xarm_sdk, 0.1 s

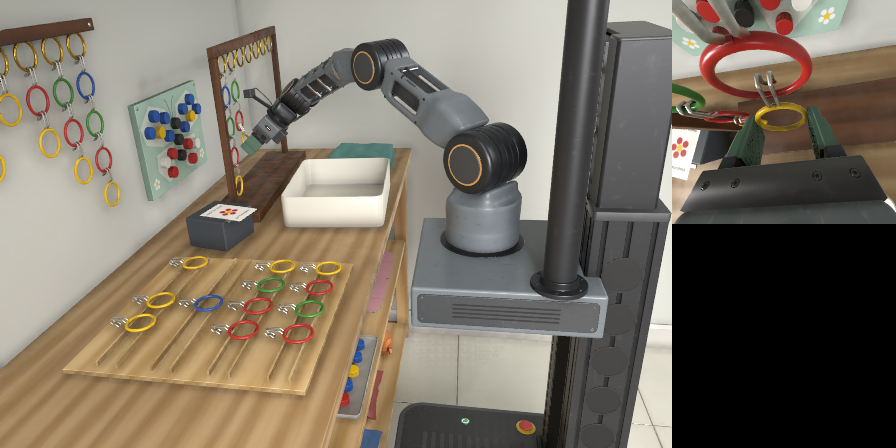R 660 -377 171, 74 4 -67, 5 -100 0, 54. Base. Camera 96 1028 580, 22 -89 -40, -98 -21 -7
arm.set_servo_cartesian([660.0, -377.2, 171.2, -179.6, -48.0, 2.8])
arm.set_gripper_position(492)
base.move(0.0, 0.0, 0.0)

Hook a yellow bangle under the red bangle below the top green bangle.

arm.set_servo_cartesian([658.7, -376.5, 163.0, -179.6, -47.9, 2.3])
arm.set_gripper_position(610)
